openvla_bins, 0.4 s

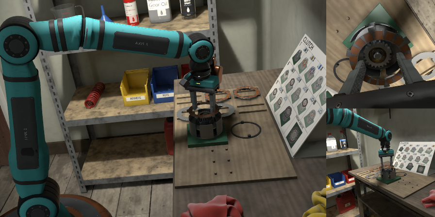R 143 -4 1357, 13 86 49, -85 -16 50, 59. Camera 793, -13 -87 -48

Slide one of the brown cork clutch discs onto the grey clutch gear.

128 130 127 128 129 129 143
